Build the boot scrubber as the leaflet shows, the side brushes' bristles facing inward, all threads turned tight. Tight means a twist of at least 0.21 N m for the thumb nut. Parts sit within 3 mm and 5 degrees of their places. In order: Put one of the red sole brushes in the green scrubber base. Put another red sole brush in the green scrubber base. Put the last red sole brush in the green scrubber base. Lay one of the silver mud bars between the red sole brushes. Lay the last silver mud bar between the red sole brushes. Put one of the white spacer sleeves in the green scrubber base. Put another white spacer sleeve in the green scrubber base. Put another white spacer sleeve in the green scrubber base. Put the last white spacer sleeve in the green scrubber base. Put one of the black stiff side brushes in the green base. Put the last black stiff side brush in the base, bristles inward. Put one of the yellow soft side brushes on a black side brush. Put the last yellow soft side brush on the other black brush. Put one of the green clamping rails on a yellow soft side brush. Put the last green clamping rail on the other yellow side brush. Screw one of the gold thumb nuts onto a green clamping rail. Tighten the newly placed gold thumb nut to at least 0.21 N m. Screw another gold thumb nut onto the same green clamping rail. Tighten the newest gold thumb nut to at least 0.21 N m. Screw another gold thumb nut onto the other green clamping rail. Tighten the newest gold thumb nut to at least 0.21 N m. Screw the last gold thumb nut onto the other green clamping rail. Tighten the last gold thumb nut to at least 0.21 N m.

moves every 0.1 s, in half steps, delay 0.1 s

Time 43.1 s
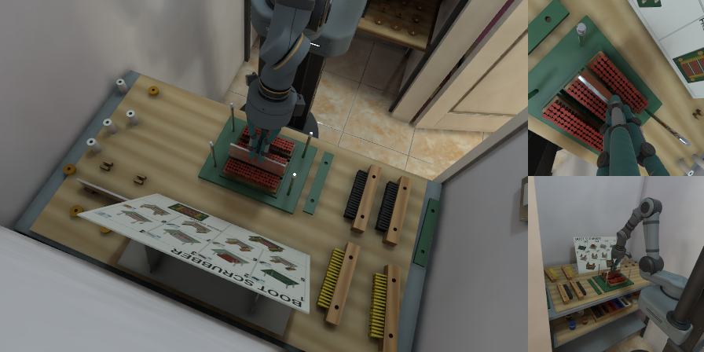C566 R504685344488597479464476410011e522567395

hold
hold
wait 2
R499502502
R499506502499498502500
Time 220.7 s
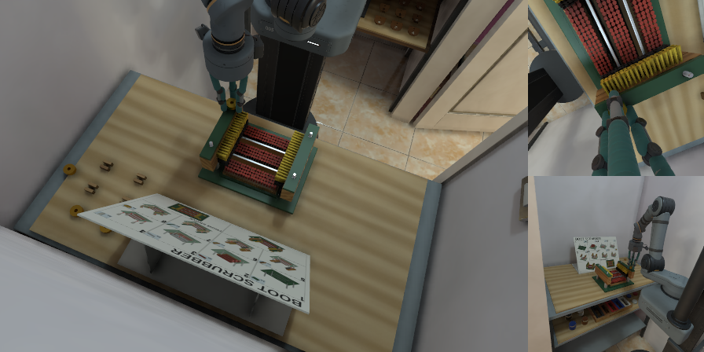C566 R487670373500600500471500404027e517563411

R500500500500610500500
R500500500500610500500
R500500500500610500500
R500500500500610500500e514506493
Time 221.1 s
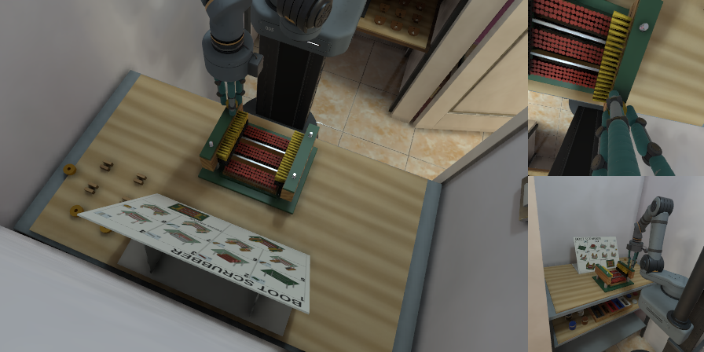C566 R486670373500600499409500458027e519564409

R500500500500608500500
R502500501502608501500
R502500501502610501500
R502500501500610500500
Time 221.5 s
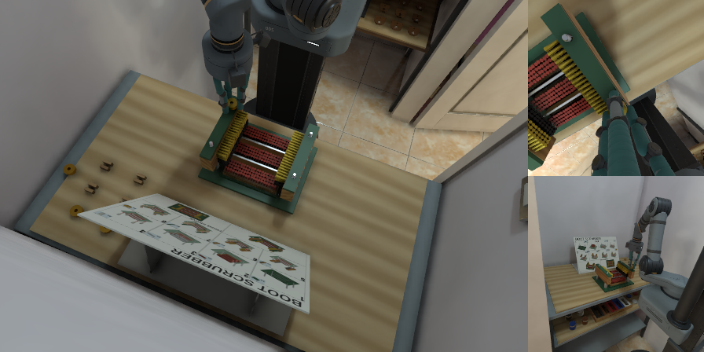C566 R486670373500600499408500539027e521565408

R502500501500608500500
R502500501500608500500
R501500498500608500500
R501500498500610500500
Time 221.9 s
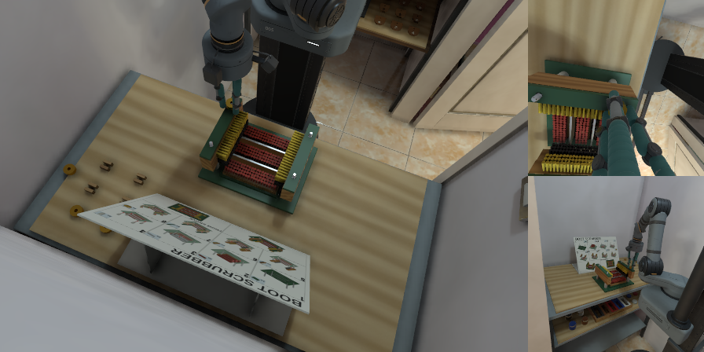C566 R486670373500600499467501594027e522565408

R501500498500610500500
R501500498500608500500
R501500498500608500500
R501500498500610500500
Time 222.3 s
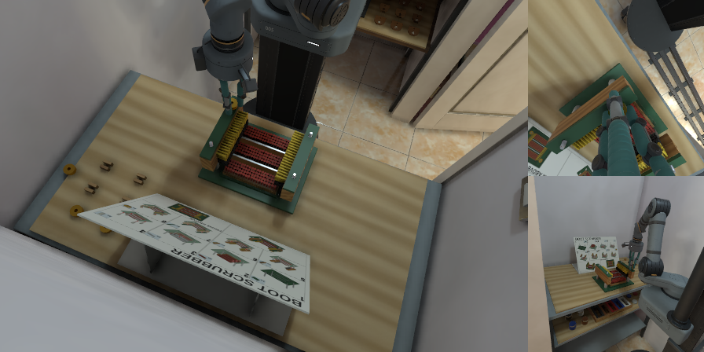C566 R486670373500600499548501588027e523566408

R501500498502610501500
R501500498500608500500
R499500497500608500500
R499500497500610500500
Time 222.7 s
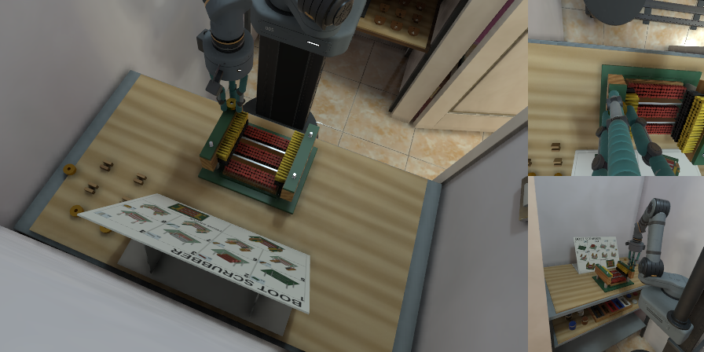C566 R487670373500600499599500514027e523566408

R499500497500610500500
R498500499502610501500
R498500499502610501500
R498500499500602500500
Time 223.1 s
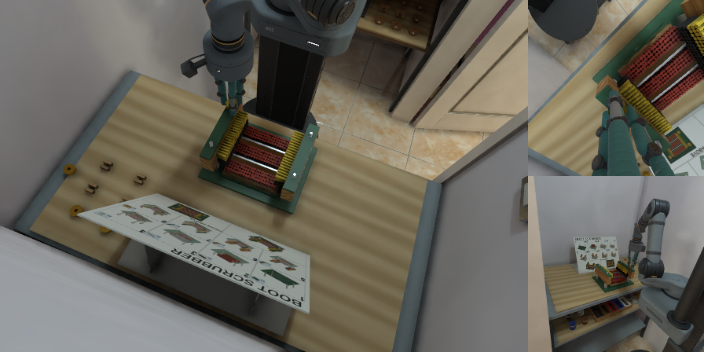C566 R487671373500600499582500443027e524567407

R498500499500562500500
hold
R498500499500502500500
hold
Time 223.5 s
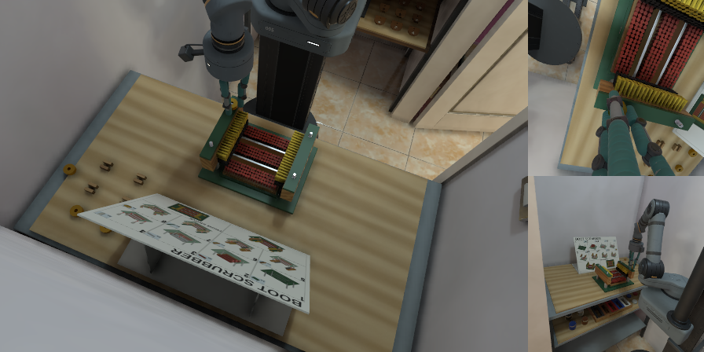C566 R487671373500600499564499423027e524567407

R498500499500500500510
R498500499500500500509
hold
hold
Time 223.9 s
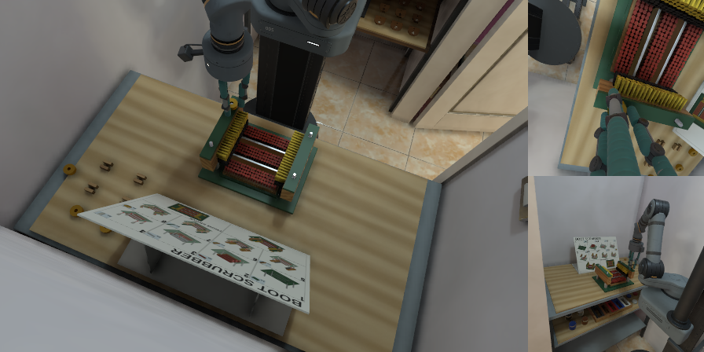C566 R486671373500600499564499423036e524567407

R502500501500492500500
R502500501500454500500
R500500500500412500500
R500500500500394500500
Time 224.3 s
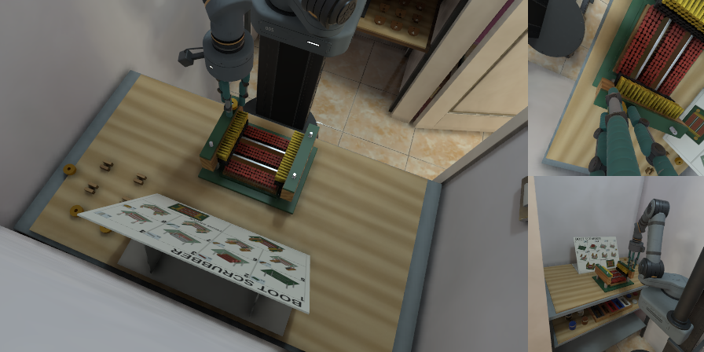C566 R486670373500600499591500459036e524567407

R500500500500392500500
R500500500500392500500
R500500500500390500500e501502498
R500500500500390500500
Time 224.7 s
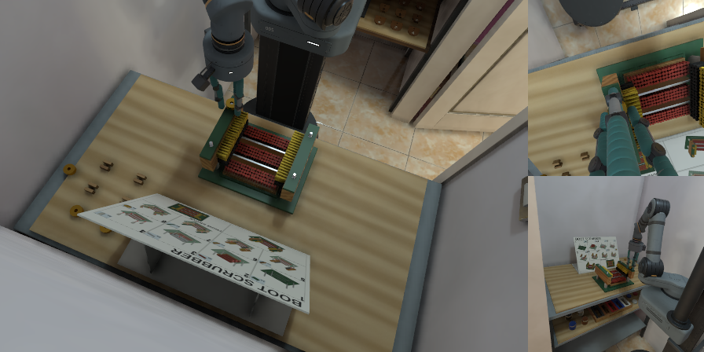C566 R486671373500600499595500530036e524566407

R500500500500392500500
R500500500500392500500
R498500499499390497500
R500500500499390497500
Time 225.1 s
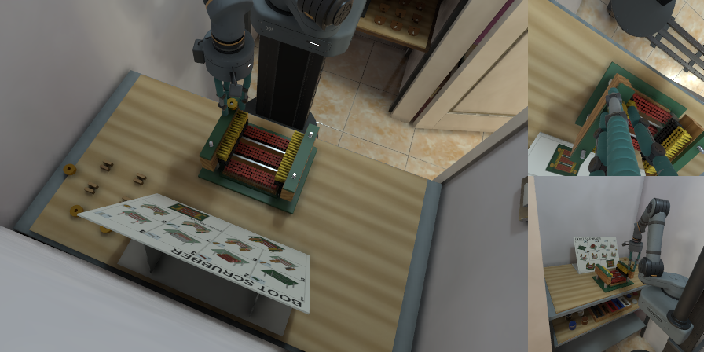C566 R486670373500600499542501591036e523566407

R500500500500392500500
R500500500500392500500
R502500501500390500500
R499500502498392499500
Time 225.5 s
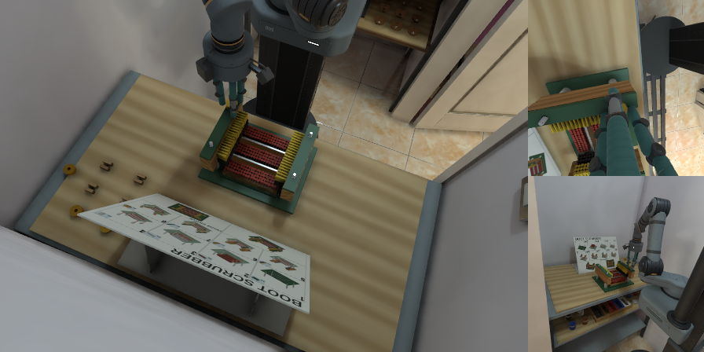C566 R487671373500600499461500592036e522565408

R500500500501392498500
R498500499501390498500
R500500500500390500500
R500500500498392499500e501500503
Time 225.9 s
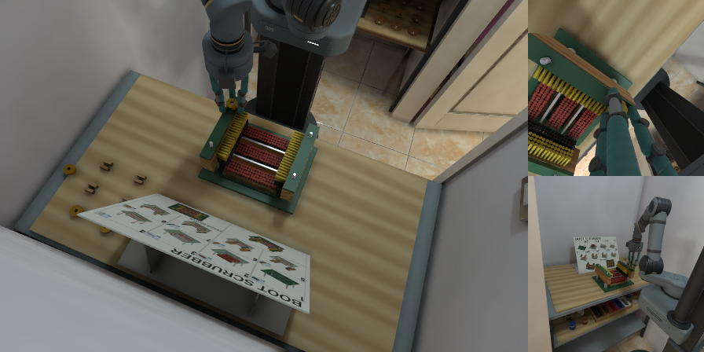C566 R486671373500600500403500523036e520564408

R500500500498392499500
R500500500500392500500
R500500500500390500500
R500500500501390498500
